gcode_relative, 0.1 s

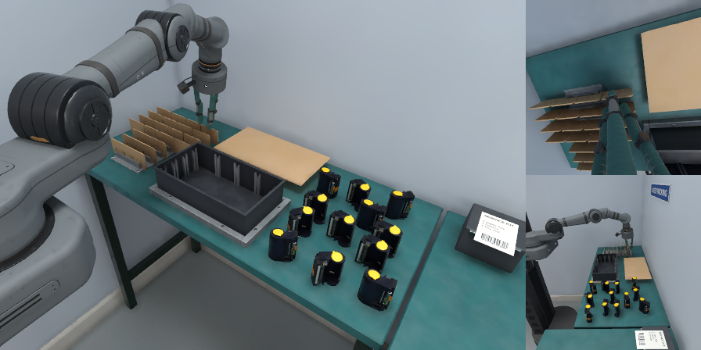R 741 250 86, 11 22 -97, 51 -85 -13, 28. Base. Camera -11 -466 613, 68 45 -58, 57 -82 4

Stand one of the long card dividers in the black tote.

G91 G1 X0.5 Y-0.3 Z-6.1 A-0.1 B-0.2 C0.3 S28.5
